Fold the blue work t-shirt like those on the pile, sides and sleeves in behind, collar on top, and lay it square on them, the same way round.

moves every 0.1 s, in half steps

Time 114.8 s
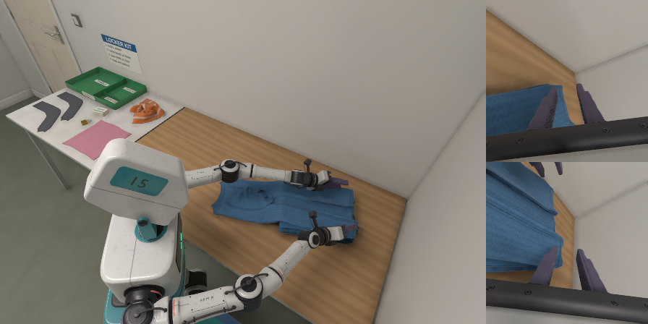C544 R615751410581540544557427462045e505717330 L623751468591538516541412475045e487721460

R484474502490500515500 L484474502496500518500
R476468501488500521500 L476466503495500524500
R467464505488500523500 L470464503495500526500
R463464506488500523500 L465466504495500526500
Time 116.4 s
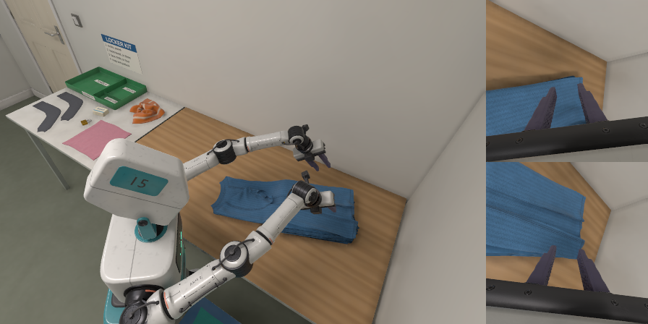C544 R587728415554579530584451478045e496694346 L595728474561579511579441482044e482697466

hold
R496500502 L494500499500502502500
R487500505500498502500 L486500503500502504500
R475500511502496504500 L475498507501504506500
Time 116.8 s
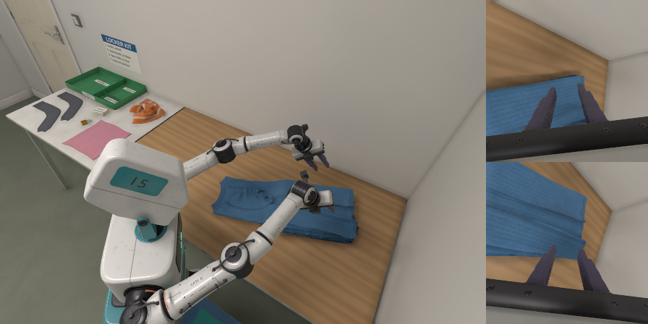C544 R585728416553579531585452479045e496693345 L593728475559580510580443481044e482697467

R462500516501492506500 L465500510503508508500
R452502519501490508500 L454502513503510512500
R443502524501488510500 L446502516503510514500
R433502527501486512500 L436502517502512516500
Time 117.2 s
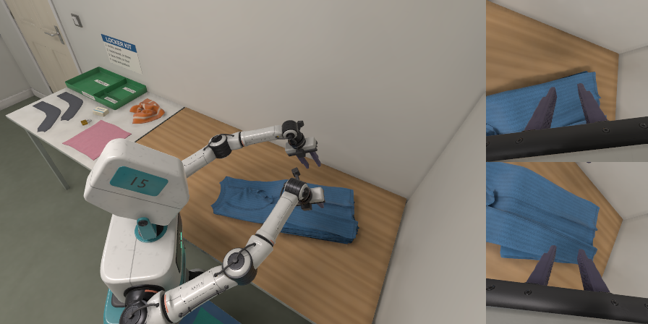C544 R575729420546582535589456484045e499692339 L584728477554584509583450475044e477696474

R427502528501486514500 L430504519502514518500
R422504530501486514500 L428506518502516518500
R422508530503484514500 L426506518502516520500
R421508528503484514500 L426506518504516521500
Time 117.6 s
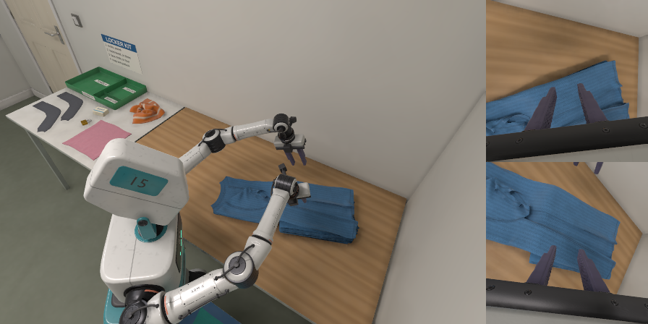C544 R557730427532585541594467495045e499691336 L566729482541591505585464463044e470696482

R421508526501484514500 L426506518504516521500
R421508526501484514500 L425510520502516520500
R423510526503484514500 L426510518502516520500
R423510524503484514500 L426510516504516521500
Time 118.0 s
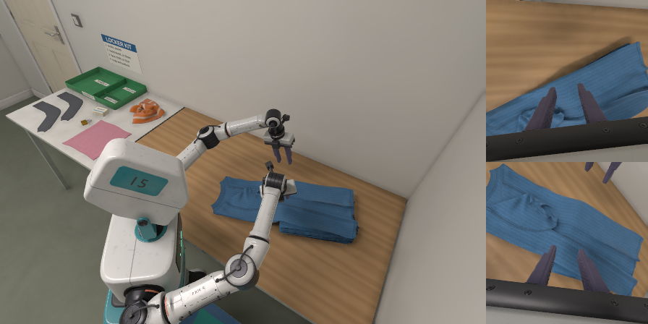C544 R541731433520587544597475505045e500692335 L552731486530595503585475453044e463697489

R423510522501484514500 L426510516504516521500
R423512522501484512500 L426512518502516518500
R421512524503482512500 L425512520502516516500
R419514520503482510500 L422514518501516512500e450508533
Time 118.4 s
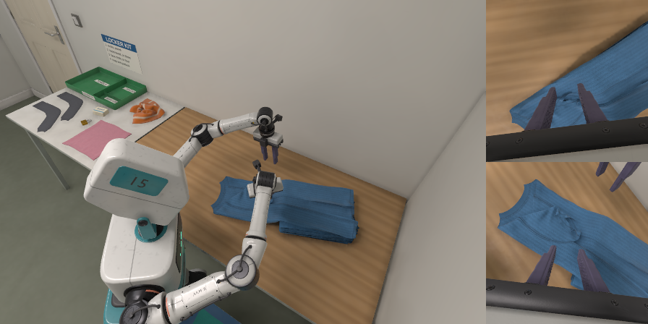C544 R522734438505588547597485518045e501694336 L534734491516599503579489440044e456698495

R416518517503482510503 L420518516499518510503e444508534
R412524517503482510500 L416524515499518510500
R412528515503484510500 L416528515499518510500
R412530513503484508500 L416530515499518508500
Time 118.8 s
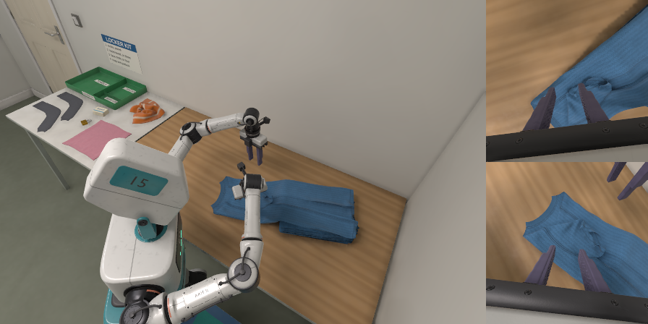C544 R503740442493587549595491530048e502698336 L515739494511599501571493430047e442702502

R414532513503482508500 L418532515499518508500
R418536511503482510500 L422536514499518510500
R422538512503482510500 L428540515501518510500
R430542511503482508500 L434542517501518508500
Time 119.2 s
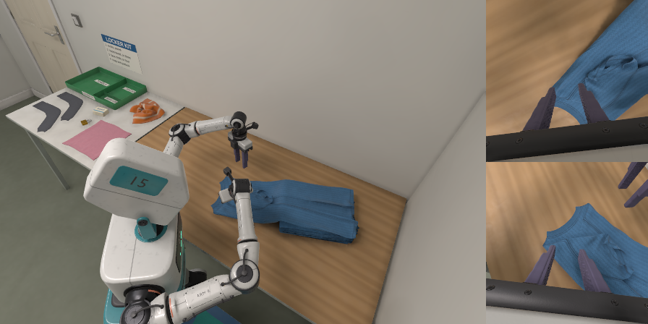C544 R485748445480585549590496543048e502704337 L498748498505600501561498421047e428708507

R438546512501482508500 L442544518499518508500
R449548511501486508500 L454546517499516508500
R461548510501488506500 L466548517499512506500
R469552509 L474552515500506504500
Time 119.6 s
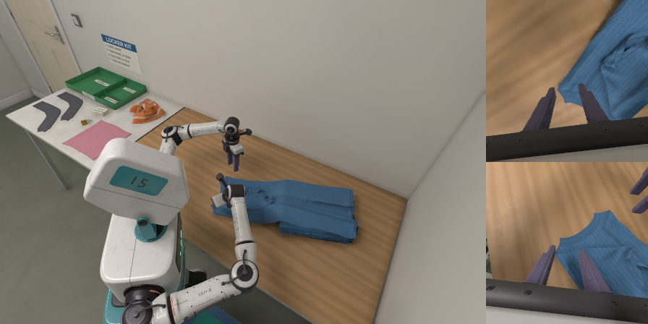C544 R475758447471583548586500552048e502712340 L489758502501600500552500415047e418711508

R477556508 L480556514
R483552506 L485554508
R490544503 L489544505
R494532501 L493530505
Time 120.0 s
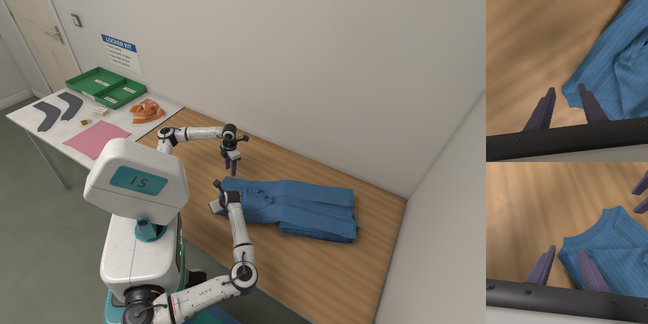C544 R471769448471583548586500552048e501717342 L486769503500600500552500415047e412713508

R496520502 L498520502
hold
L500502500
R502500500
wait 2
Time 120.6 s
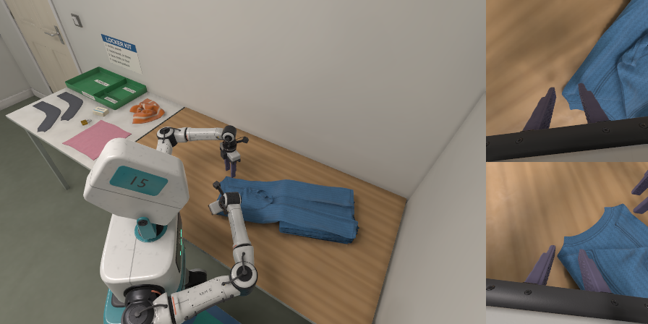C544 R471771448471583548586500552048e501719342 L486770504500600500552500415047e412714508

hold
R498500500 L498500500
R498502502502500498500 L494502497498500500500
R496504502 L489504493496500498500
R496504502502500496500 L487506491496500498500
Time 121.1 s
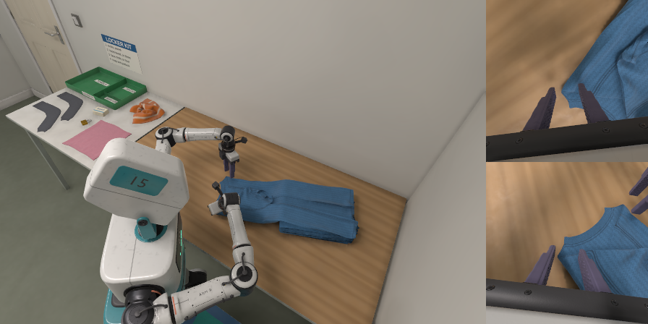C544 R471771449472583549586498552048e501719342 L484771503501600499552498415047e410714508

R494506501503500494500 L485508490494500497500
R496508502505500494500 L487510491492500495500
R498512502 L492514495
R498516500500500498500 L496518498
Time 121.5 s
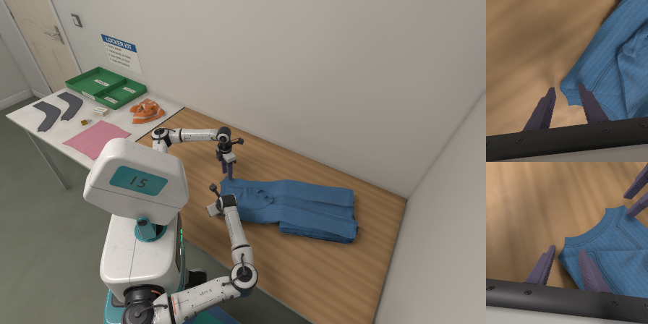C544 R470773449475583551585494552048e501719341 L482773501503600495552494415047e405714507

R500518500 L500522500498500500500
R500518500 L500522500
R500518500 L500520500
R500516500 L500518500
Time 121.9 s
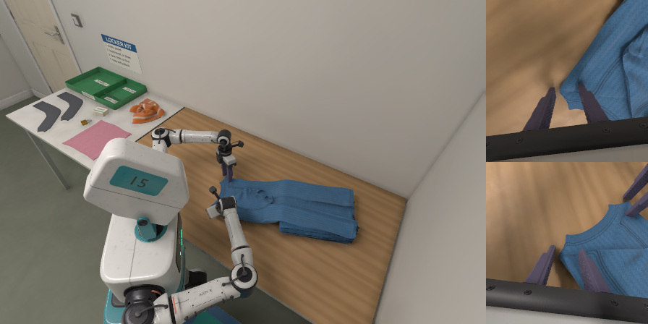C544 R470777449475583550585494552048e501721341 L482778501503600494552493415047e405714507

R500512500 L500514500
R500508502 L500510500
hold
R500504500500500500500
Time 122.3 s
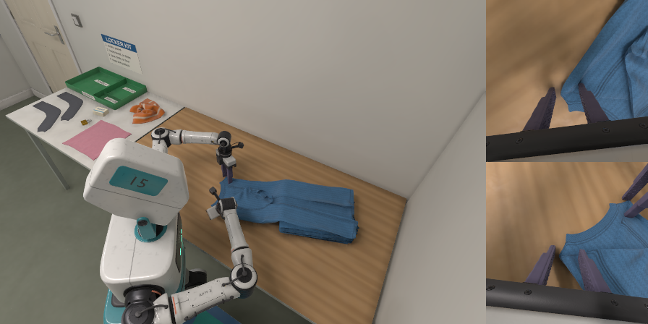C544 R470778449476583551585494552048e501722341 L482780501504600494552493415047e405714507

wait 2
L500504502
R502504500500500500493 L500504500500500500494
L500504498
R504504502498500500488 L502504496500500500488
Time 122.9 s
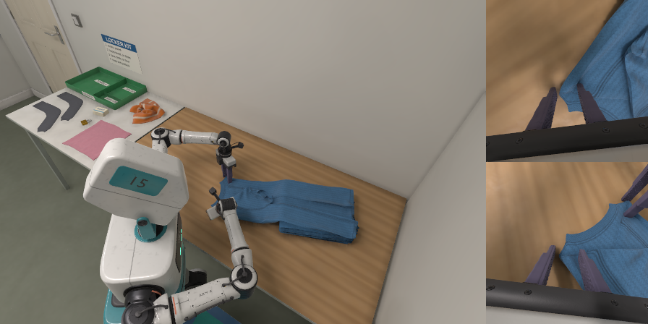C544 R470778449476582551585493552048e501722341 L482780501504600494552493415036e404714507

R506504503 L502504496
R508504503498500502486 L502504496500500502495
R504506502 L503504494
R504506502500500500495 L502506496502500500495
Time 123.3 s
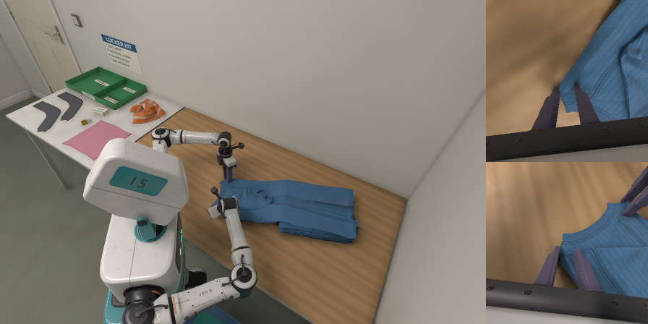C544 R471778450476582551585493551026e501722342 L483780500504600494552493415026e405714507

R506506503 L503506494
R506506503498500500494 L502504496500500502495
R508506503 L505506494
R506506501498500500496 L502506496500500500494
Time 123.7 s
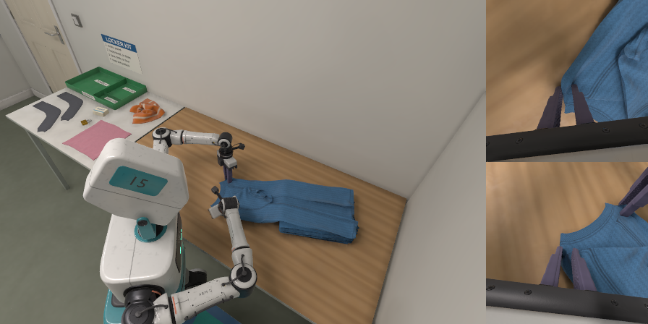C544 R472778451476582551585493552016e501722342 L484780499504600494552493415015e406714508

R506506503 L503506494
R506506503498500502494 L502506496500500502495
R508506503 L505506494
R506506503498500500497 L502506496500500502497
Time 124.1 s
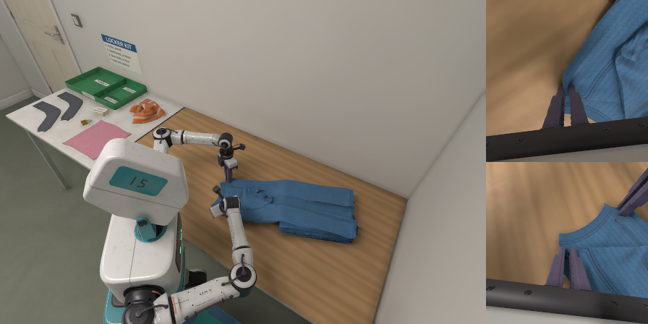C544 R473778451475582551585494552006e500722342 L484780498504600494552493415006e407714508

R506506503 L503506494
R506508501 L502506496
L502506496
hold
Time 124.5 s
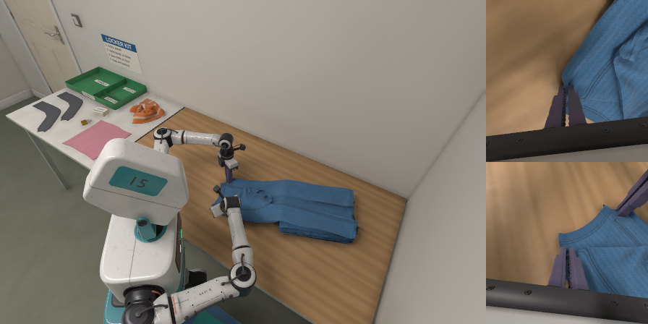C544 R473778452475582551585494552006e500722343 L484780497504600494552493415006e407714508

hold
R504506500498500500495 L500506500500500500495
hold
hold
hold
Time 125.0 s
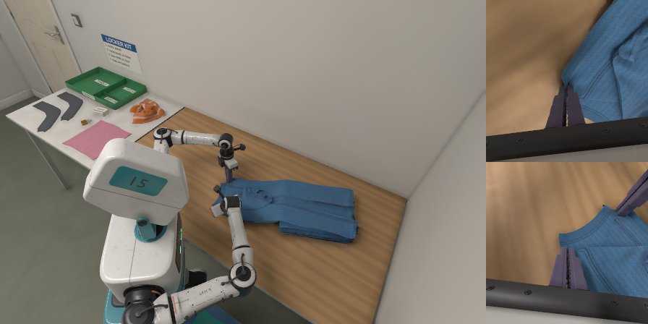C544 R474778452475582551585494552003e500722343 L485780497504600494552493415004e407714508

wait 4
R500500498 L498498500
R498490498 L496490498
R496480496 L494480495
R495472491 L491472493
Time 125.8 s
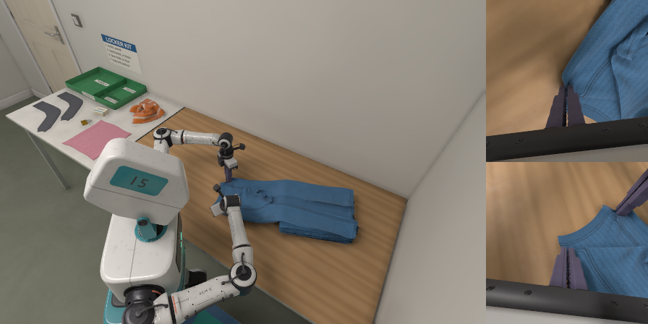C544 R473776451475583550585494552003e500721343 L484777496504600494552493415004e407714508

R493476487500498500500 L489476489502498502500
R492484485500496502500 L488484485504496502500
R492488479498494504500 L488488479504494502500
R491490473498492504500 L485490474504492504500
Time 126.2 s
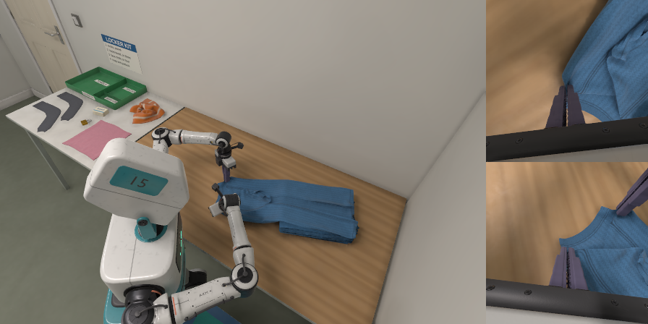C544 R472772448473583549584495554003e502719340 L481773493503600497555496416004e405714507

R491492469498492502500 L483492472504492504500
R491496467498494502500 L481494470504494502500
R493498469498494502500 L483496474504494502500
R494500477 L488498481
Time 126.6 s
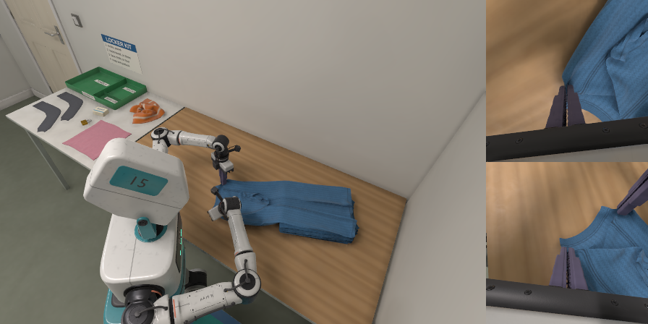C544 R470770441470583547581496558003e504719335 L477772487501600500559500419004e405714507

R497500488500498502500 L493500489500498502500
hold
R500500500
hold
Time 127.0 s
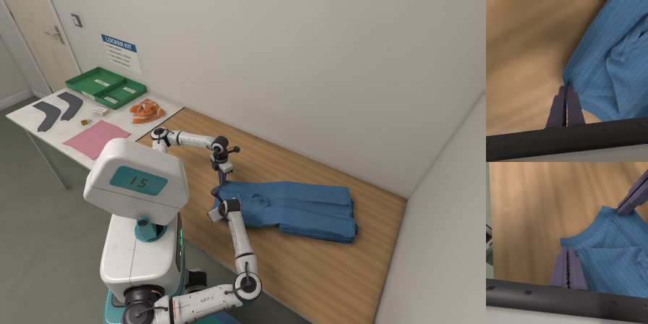C544 R470770439469583547581497559003e504719334 L476772486500600500560500420004e405714507

hold
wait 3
R502496500 L502496500500498500500
R502492500498502500500 L504490498500496500500
R506482499498506500500 L506480499500494500500
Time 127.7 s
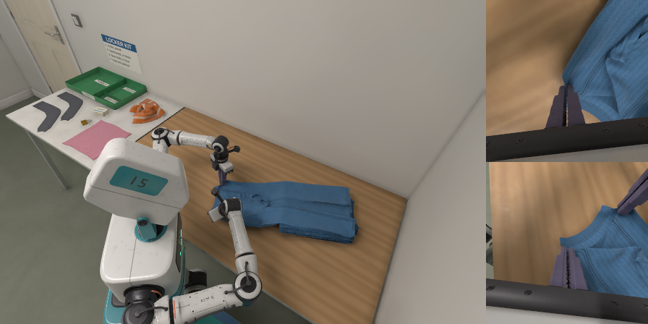C544 R470770440469583547581497558003e504719334 L477771486500600500561500421004e406714507

R508474499498508500500 L508472499502494500500
R512468497496508500500 L512462497502490500500
R516462498494510499500 L516458498500488500500
R521456496494512501500 L520454498500486500500
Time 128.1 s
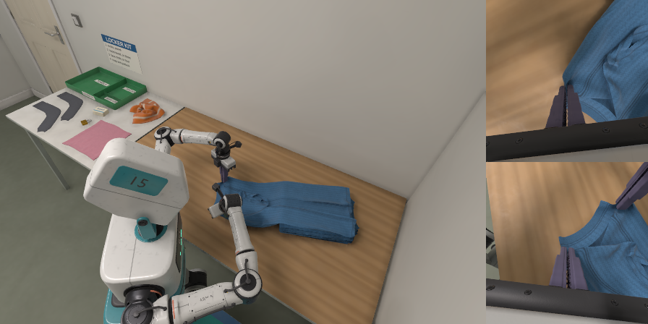C544 R472764439472584546584498554003e504713334 L479764485500600501565500424004e410713508

R524454497494514501500 L524450497500484500500
R531454495494520501500 L529450495500480500500
R533452495494524501500 L535450496500474500500e545482497
R537452494492528503500 L539452496500472502500e553476496
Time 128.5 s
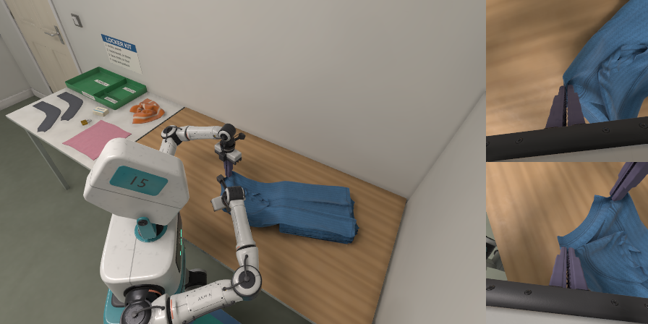C544 R479752438478586546592502540003e504706334 L486752484500600500577500436004e419711508

R543454494491530505500 L543452494502470500500e553474494
R547454495491528505500 L545456493502468500500e553478492
R549456493493528505500 L547458493500468500500
R549462493494530503500 L549462495500470500500
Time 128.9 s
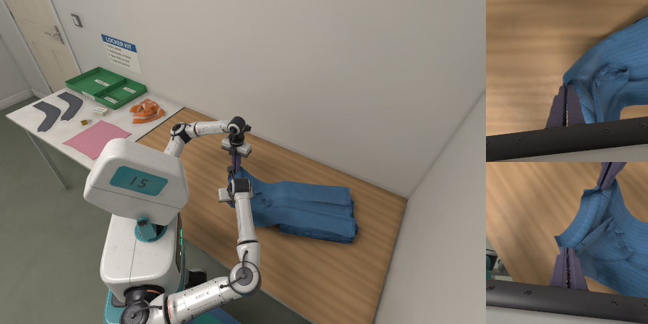C544 R489742437485588545598507519003e503698333 L495742483499600500590501456004e431705506

R549464493492530503500 L551466495502470498500
R549468493492530503500 L551470493502470498500
R549472493494530503500 L549472493500470498500e540474482
R551476491496530504500 L551474493500470498500e534464479
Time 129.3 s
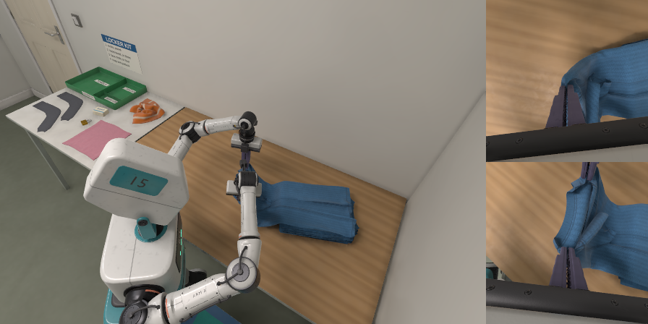C544 R498736435491590542599510499003e501692334 L505736481499600500597501475004e442700502

R551476491496530502500 L551476493500468498500e537458476
R553478492496530502500 L553478492502468500500e535456472
R553478492496530502500 L553480494502470500500e536454468
R553482492496530504500 L555482494500470498500e534456465
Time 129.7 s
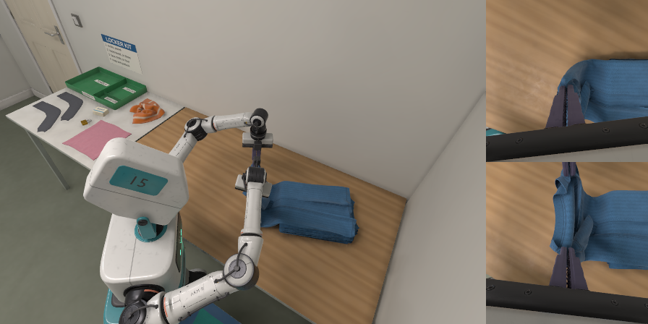C544 R511730433499591541595513473003e499688334 L518730479499600500600501501004e451690495

R553484492496530504500 L555484494500468498500e536464464
R555488492498530502500 L555486494500468498500
R555490492498530502500 L555490492502470496500
R555494492502530500500 L555494492503472492500
